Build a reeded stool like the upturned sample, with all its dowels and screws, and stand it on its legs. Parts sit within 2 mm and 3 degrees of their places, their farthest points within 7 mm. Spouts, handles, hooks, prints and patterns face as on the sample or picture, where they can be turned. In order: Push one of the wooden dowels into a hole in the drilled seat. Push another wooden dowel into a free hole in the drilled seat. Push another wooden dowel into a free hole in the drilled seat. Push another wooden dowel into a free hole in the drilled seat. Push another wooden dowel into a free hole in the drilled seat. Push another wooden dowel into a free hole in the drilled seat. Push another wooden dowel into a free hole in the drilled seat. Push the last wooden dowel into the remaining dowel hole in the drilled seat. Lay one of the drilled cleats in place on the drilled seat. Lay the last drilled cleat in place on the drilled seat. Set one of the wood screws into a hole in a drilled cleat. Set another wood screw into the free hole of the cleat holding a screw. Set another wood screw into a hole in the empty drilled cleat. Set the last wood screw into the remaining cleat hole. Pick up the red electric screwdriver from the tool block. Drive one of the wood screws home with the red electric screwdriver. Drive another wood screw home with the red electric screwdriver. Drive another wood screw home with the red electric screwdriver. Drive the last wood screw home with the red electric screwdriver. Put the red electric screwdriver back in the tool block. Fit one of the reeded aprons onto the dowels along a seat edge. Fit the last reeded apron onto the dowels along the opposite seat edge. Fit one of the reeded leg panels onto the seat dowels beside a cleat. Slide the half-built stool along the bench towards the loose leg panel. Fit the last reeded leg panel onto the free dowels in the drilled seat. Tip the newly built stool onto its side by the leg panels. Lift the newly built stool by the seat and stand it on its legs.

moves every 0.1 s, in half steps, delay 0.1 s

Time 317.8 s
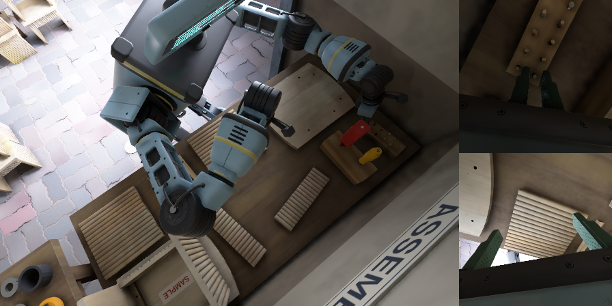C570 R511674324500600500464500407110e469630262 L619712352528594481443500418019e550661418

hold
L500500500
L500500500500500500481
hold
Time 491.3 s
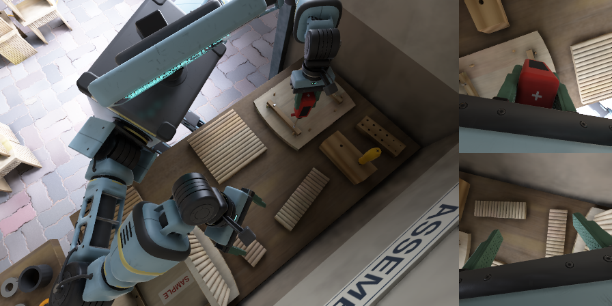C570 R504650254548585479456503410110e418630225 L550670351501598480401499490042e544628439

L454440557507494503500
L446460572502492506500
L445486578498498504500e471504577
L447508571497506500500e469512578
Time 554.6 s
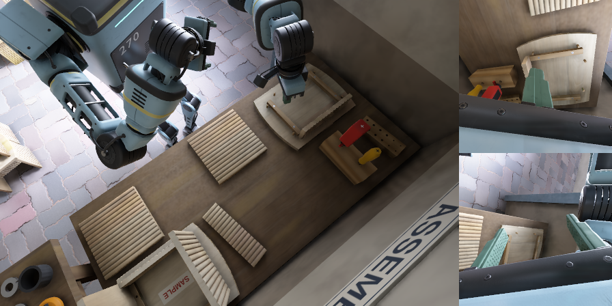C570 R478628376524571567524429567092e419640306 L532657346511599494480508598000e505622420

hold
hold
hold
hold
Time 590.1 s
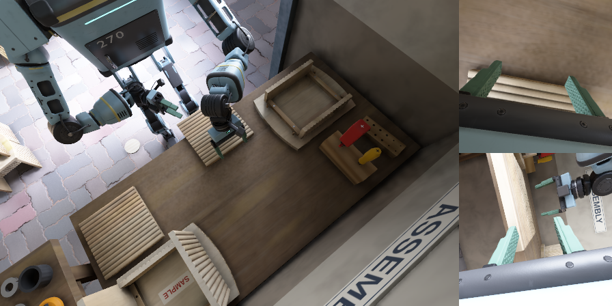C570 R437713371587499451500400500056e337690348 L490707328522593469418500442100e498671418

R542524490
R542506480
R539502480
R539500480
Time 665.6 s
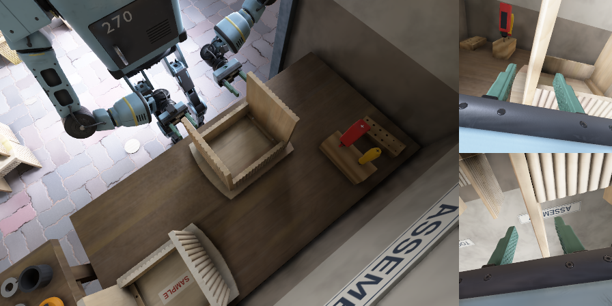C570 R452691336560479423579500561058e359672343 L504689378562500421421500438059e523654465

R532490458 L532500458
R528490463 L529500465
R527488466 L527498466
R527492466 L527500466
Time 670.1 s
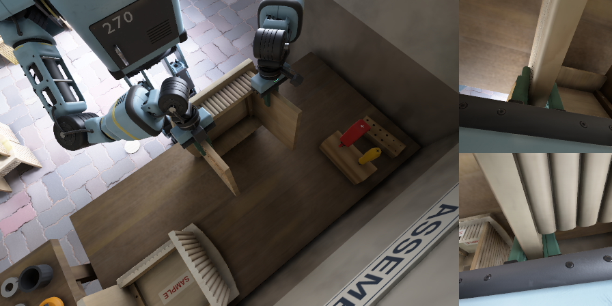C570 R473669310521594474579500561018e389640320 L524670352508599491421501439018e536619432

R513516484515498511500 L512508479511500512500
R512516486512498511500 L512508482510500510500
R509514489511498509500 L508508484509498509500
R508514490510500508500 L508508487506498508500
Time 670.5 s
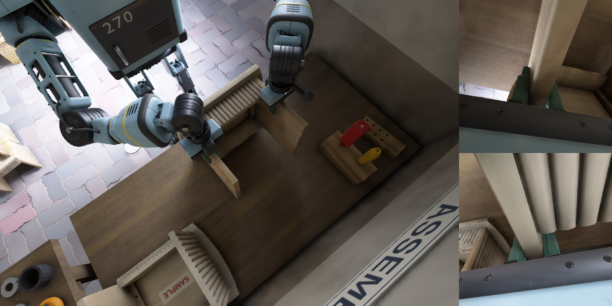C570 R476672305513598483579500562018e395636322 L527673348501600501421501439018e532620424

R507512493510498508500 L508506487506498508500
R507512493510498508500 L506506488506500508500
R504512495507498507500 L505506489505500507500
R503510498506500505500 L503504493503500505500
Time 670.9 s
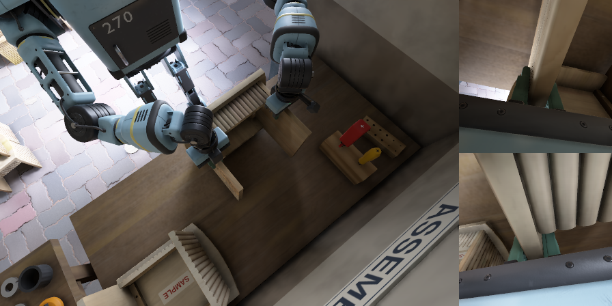C570 R479675302509599489579500562018e400633323 L530675345496600507421501439018e529620418

hold
R496504505 L497498500
L496498501498498501500
hold
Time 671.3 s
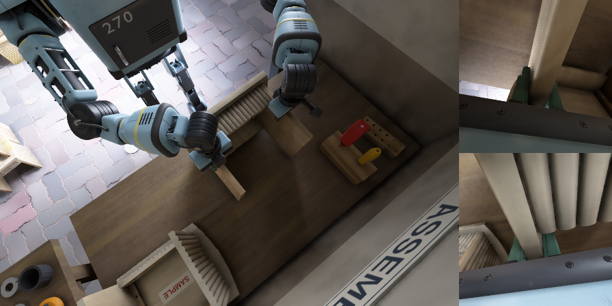C570 R479675301507599491579500561018e401633324 L530676344495599509421501439018e528620417

R496512505501498502532 L496506501498498501532
hold
hold
hold
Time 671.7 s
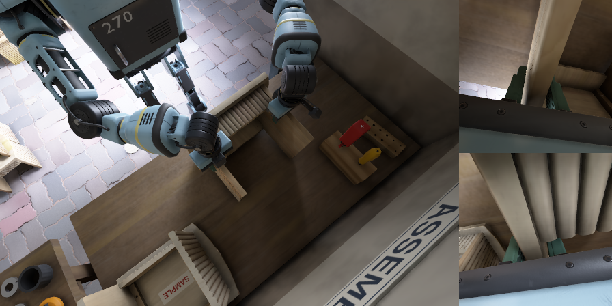C570 R479677302507599492578500562042e401633324 L530677344494599508421500438043e528620417

hold
hold
R500496500500500500508 L501496502500500500508
R498474501 L502474499e504480499
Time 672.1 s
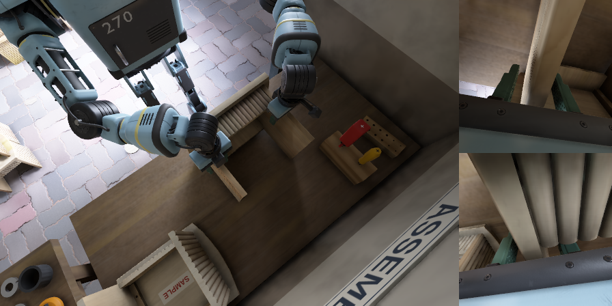C570 R479677302507599491578500562051e401633324 L530677344494599508422500438050e528620417

R498448504 L504448495
R495420506 L505420494
R495408506503502498500 L509410491498502501500
R503422500511508492500 L523420484485506503500
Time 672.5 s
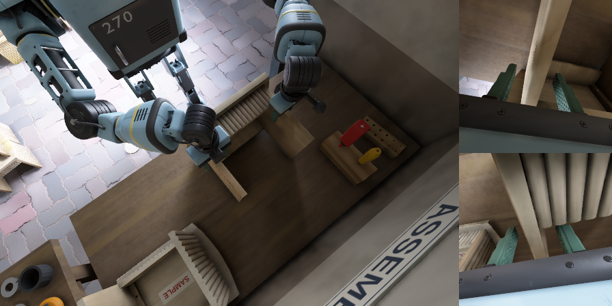C570 R478664303507599492578500562058e401628322 L531664343494600508422500438058e529612416

R511452495520516486500 L536446477475510506500
R514478492525518483500 L546470475470512506500
R513488491526520482500 L548482474466514507500
R506496488526520482500 L544488476466514507500
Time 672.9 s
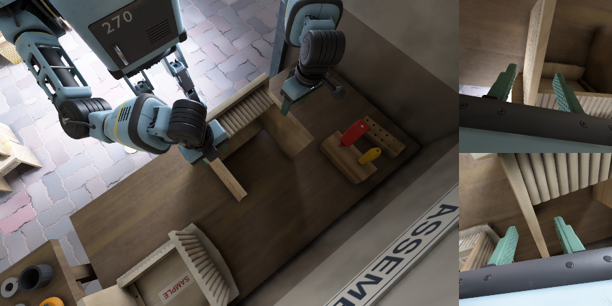C570 R480655302518598505584482551058e401626321 L539654338489599490417485446058e532611420

R502498489526520484500 L542488480466514507500
R495500489527522486500 L542488483466512507500
R493502490530522487500 L541492486466512507500
R487506492528520488500 L538494488466514507500
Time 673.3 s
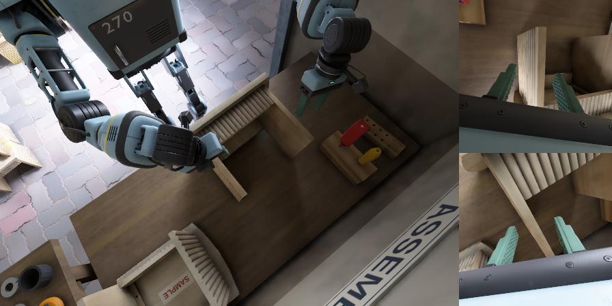C570 R480655299532593521587463532058e397630320 L548652334481592467414468460058e534614425

R481506494529520489500 L535496490466514507500
R475508493530520491500 L534496496466514507500
R472510495531520493500 L530498501469514507500
R469514497531520495500 L526502506469516507500
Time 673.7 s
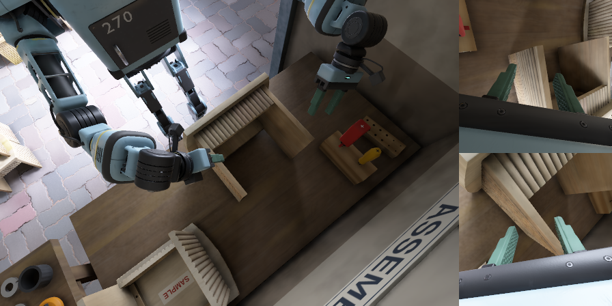C570 R476656298543583535587452508058e391637319 L555651332471580447413455480058e535618428

R464514498532518497500 L524506510467516506500
R463516499532518497500 L519510516467514506500
R460518502532518497500 L513512522467516506500
R459520504533516499500 L508516529467516506500
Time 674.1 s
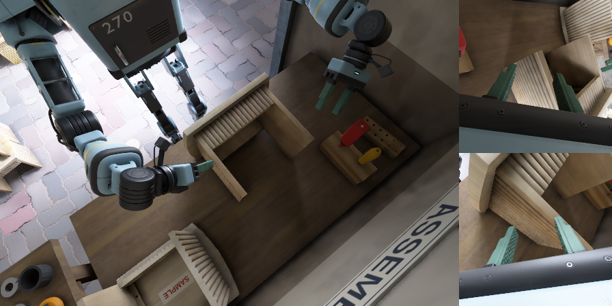C570 R468660298551572547585450484058e383644321 L560653335460563434415448502058e534624432

R457520505534516500500 L501520533467516506500
R457522508534516500500 L494526543468518503500e499536537
R458524510534514500500 L485530552468518503500e498540546
R460522513534514500500 L474534557467518501500
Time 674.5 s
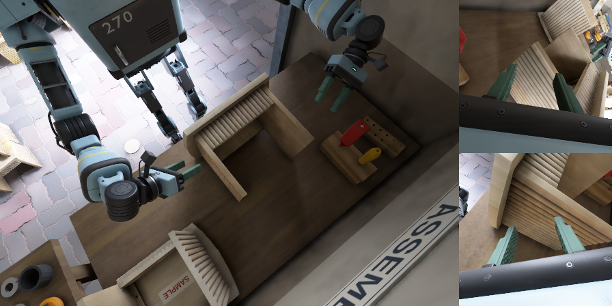C570 R458665299558558557581456461058e375652324 L560658343448544427419448526058e534632440

R462524515536514502500 L466538563468520500500
R464526515536512502500 L455542568470520499500
R468524517534512500500 L448544568469518497500
R471524521534512500500 L439546567468520496500
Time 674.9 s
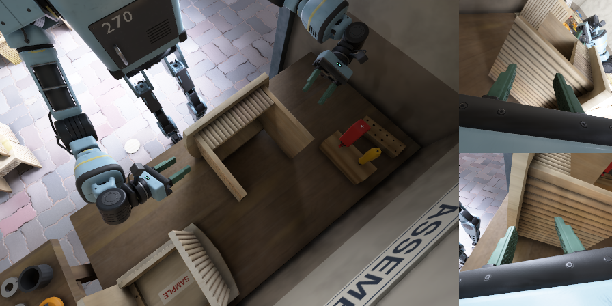C570 R450670302564542564577470443058e369660329 L551666357438526426424457549058e530644453

R474524523534512500500 L437542566468520496500e474542557
R480522524536512499500 L433540562468518496500e474538553
R486522525536512499500 L433538554469518495500
R491522529536510499500 L437532546471516493500
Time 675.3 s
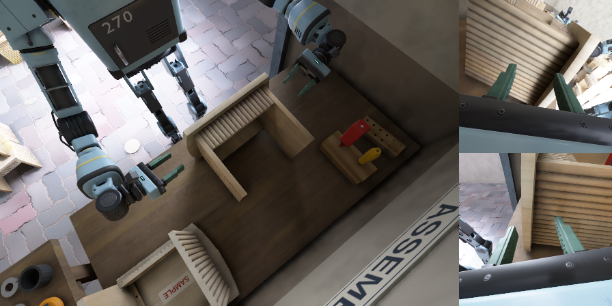C570 R445675308571524566570486430058e364667337 L537675371428511431431473567058e524653465

R495520528533510499500 L444524539475514496500
R501518526530510498500 L456520528480512497500
R506516525528510498500 L469514519486508498500
R507512520522508497500 L484508509492504499500
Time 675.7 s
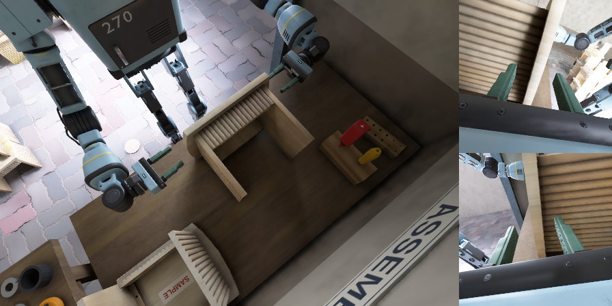C570 R445679313576507564564503424058e363673345 L527680379422501437437488577058e520658469

R505508514516506498500
R501504509
hold
R500500500
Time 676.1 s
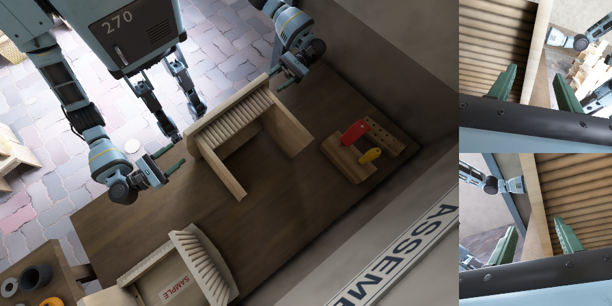C570 R445681316578500562562510422058e363675348 L525681380422500438438490578058e519659469

hold
R503500500 L496500498
R519504506 L486502483501502502500
R535506512500500497500 L473506468
R541504520 L465506464e494510487
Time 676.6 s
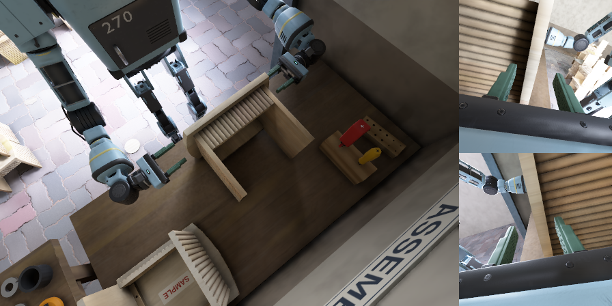C570 R448681317578500562562510422058e365675349 L523681377421500438439489578058e518660467

R538502527 L463502468e494508495
R534500527 L466498473e491508494
R528498522 L469500477501500502500e491508494
R516500513 L481502487
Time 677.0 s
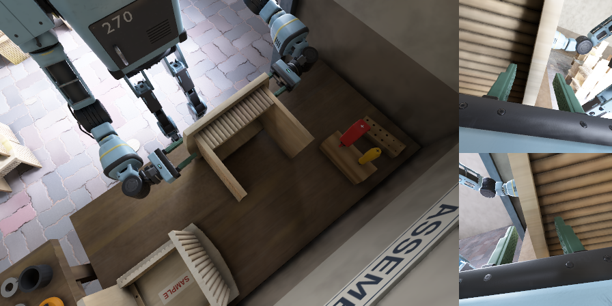C570 R456681322578499562562509422058e369675351 L515681370421500439439489579058e517661466

L494502495500500500500
hold
R500500500500500500460 L500498500500500500460
R500500500500500500460 L501500502500500500460
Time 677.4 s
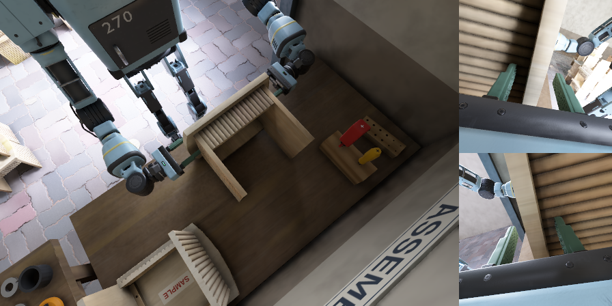C570 R457682323578499562562509422058e370676352 L514681369421500439439489579058e516662466

R500500500500500500460 L501500502500500500460
R500500500500500500460 L500500500500500500461
R500500500500500500472
hold
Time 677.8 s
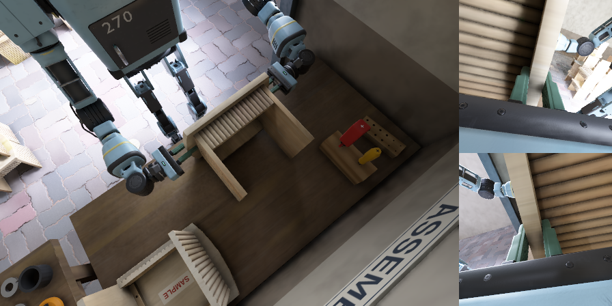C570 R458682323579499562562510422020e370676352 L514681369421500439439489579020e517662466

hold
hold
R504484495502500503500 L504484495502500503500
R509466489507500507500 L509464489507500507500
R517440479516500513500 L517440479515500514500
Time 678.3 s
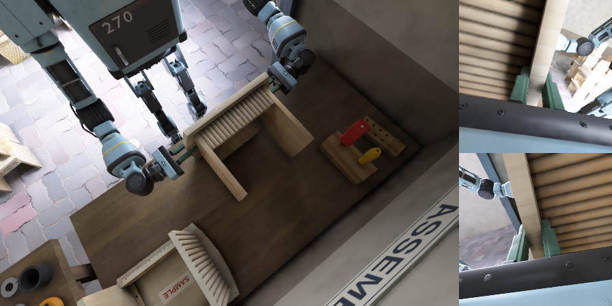C570 R459680322579500562561514422020e370675351 L515679368421500439440485578020e517661465

R518428477519500513500 L518426477517500517500
R513422484519500513500 L515420482517500517500
R508424490519500513500 L509422489517500517500
R502434496522500514500 L502432496517498520500e520476508
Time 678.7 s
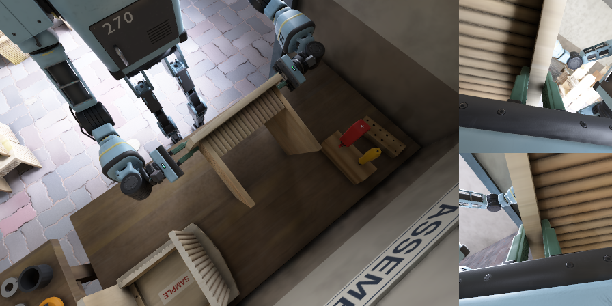C570 R462665318579501561557536426021e372672346 L518664364421501439443462573021e523656464

R497446502522500514500 L497444502517498520500
R491450509522500514500 L493448507517500520500
R489452512522500514500 L489450512517500520500
R485462518522500514500 L485458518518500519500
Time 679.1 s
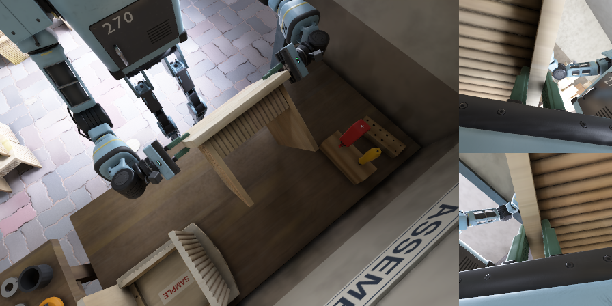C570 R461655319579501562550558435020e371672344 L517654365421500438450441564020e526651468

R484466519520500515500 L484464519518500519500
R484470519521500517500 L484468519518500519500
R485474518521500517500 L484472519519500521500
R486480515521500517500 L487478516519500521500e495500518
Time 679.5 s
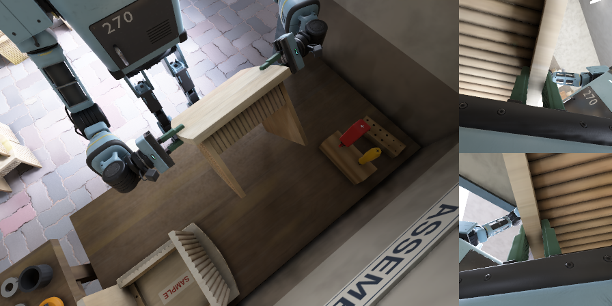C570 R458649322579501562540576448020e368673345 L514649368422500438460423550020e528647474

R488484514520500515500 L489482515518500519500e495502513
R491490509520500515500 L494486509518500519500e500498507
R497494502521500517500 L498490504519500521500e500504500
R502498496523500518500 L504496495519500521500e495512489
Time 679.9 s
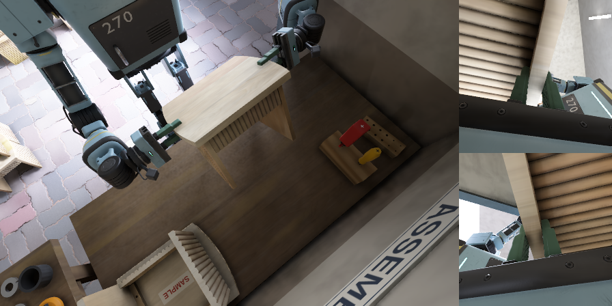C570 R457647324579500562528589464020e366673345 L513647370422500437472411535020e527647476

R506502488521500519500 L509498489518500522500
R515506480521500519500 L515504480518500522500
R522512472523500518500 L522508472519500523500
R527516466520500518500 L527512466518500522500
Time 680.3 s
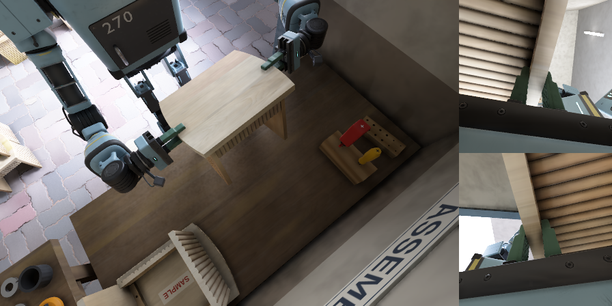C570 R460650320578501562515597481020e369671342 L517650365422500438486403518020e528648470

R529516465519500516500 L531512464517498520500
R527518466516500516500 L527514466513498518500
R524516471514500512500 L524512471511498516500
R518518477512502511500 L520514476509498513500
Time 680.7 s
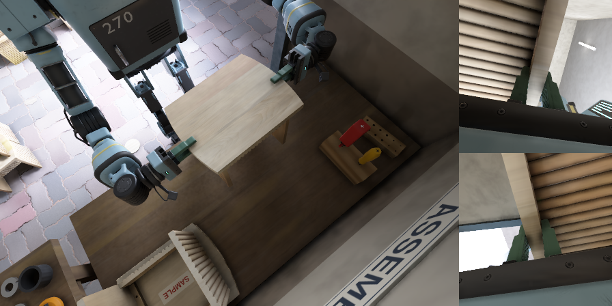C570 R467654312578501563504600494020e375665337 L523654358422500438496400505020e528649460

R513520484509502509500 L515516482506498513500
R508522490505502507500 L509516489
R504518495503502505500 L503512493500498507500
L499504498
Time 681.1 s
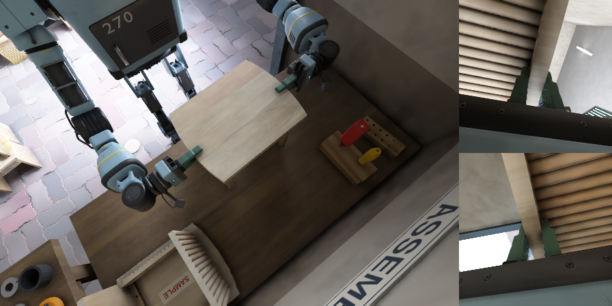C570 R469659309578501562501600498020e378663335 L526659355422500438500400500020e527649454

R497504502
R497502502500500500500
hold
hold
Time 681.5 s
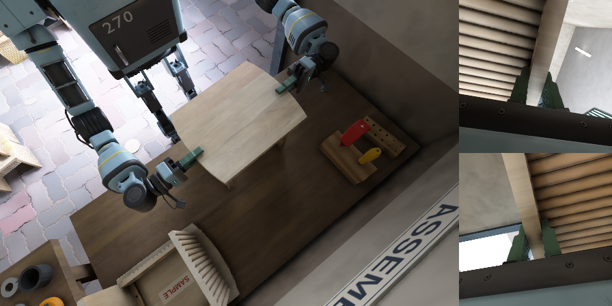C570 R469660309578501562500600499020e379663335 L526660355422500437501400500020e527650454

R495500503
R495504503500500500530 L498496501498498501530
hold
L496496501
L497506500500500503500
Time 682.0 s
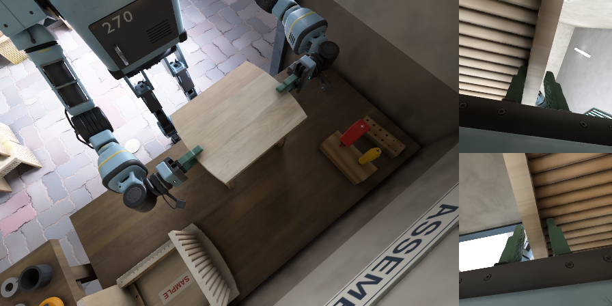C570 R469660309578501562500600499049e378663335 L526659355422499437501400500043e527650454

hold
hold
R490498497500500500508 L506500508500500500508
R475498488 L516500523
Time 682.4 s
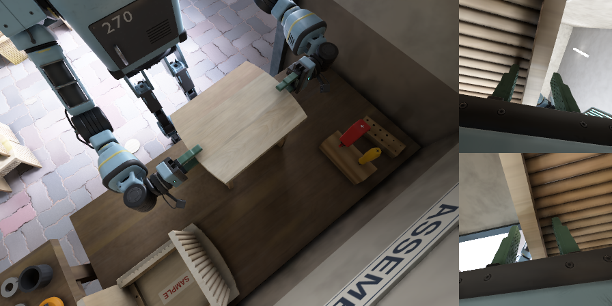C570 R469660309578501562499600499050e378663335 L526660355422498437502400501051e527650454

R454498483 L524500544
R432496487 L526498565
R420496498 L518498578
R420498515499500498500 L500498580e496500574
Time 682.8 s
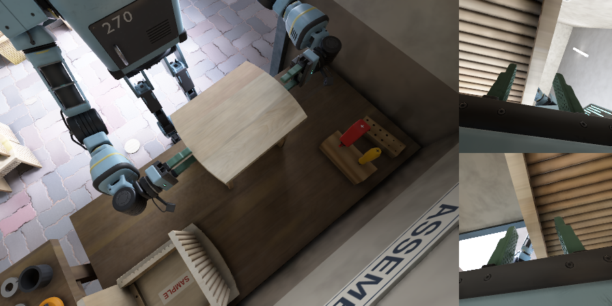C570 R457660306578501562499600500058e368666336 L531660366422498437502400500058e528649464

R433498523 L489500571e487508568
R451498520500500500500 L488498552e486510549
R469496512 L493498532e492504530
Le496500512
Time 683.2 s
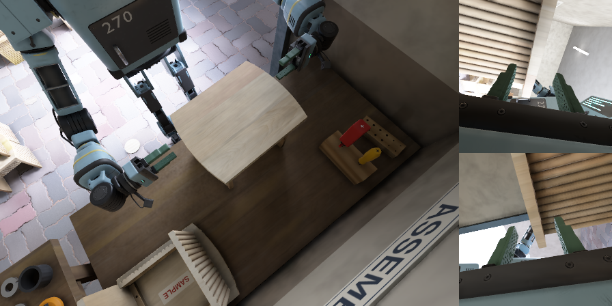C570 R444660311579501562499600499058e358671341 L529660379423498437502400500058e525650475

R498498501
hold
hold
hold
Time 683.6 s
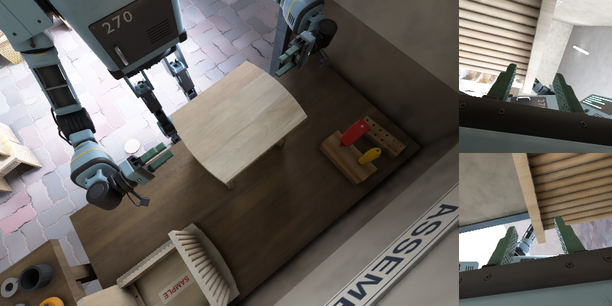C570 R443660311578501562499600499058e358671341 L529660380422498437503400500058e525650475

L500498500
hold
hold
hold
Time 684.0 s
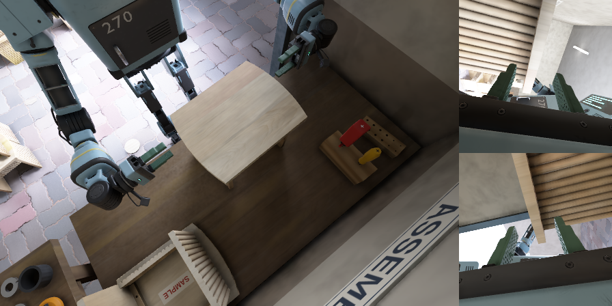C570 R443660311578501562499600499058e358671341 L529660380422498437503400500058e525650475

hold
hold
hold
